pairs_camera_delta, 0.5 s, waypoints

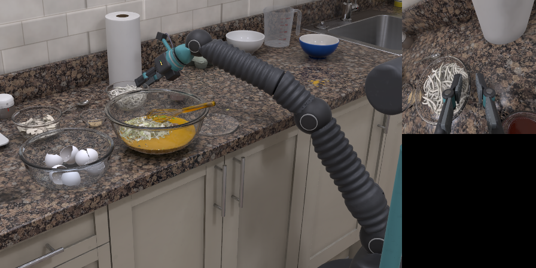R -177 -161 1830, -74 44 52, 58 0 82, 24. Camera 1633, 1 -90 -44

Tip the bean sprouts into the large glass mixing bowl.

position x=-5 y=+10 z=+3
